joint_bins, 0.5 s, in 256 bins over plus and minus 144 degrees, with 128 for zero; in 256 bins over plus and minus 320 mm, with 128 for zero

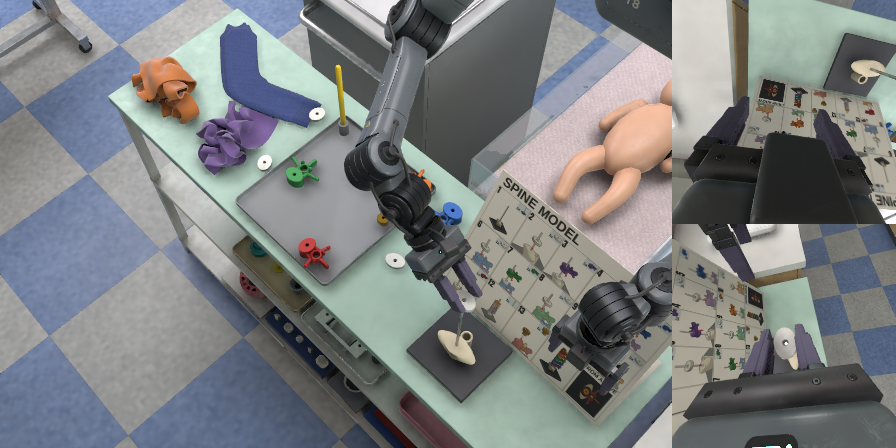R joints 28 26 -42 84 -66 -12 -160, 449 -25 275, 0 70 -71, 100 -1 0, 31. L joints -7 -1 -6 106 -13 -99 19, 388 182 236, 0 0 -100, 0 -100 0, 94. Torso joints 716. Base. Camera 949 312 1504, -31 -42 -85, -73 68 -7

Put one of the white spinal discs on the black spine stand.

129 125 120 113 137 134 118 58 128 128 128 128 128 128 128 255 128 128 128 128
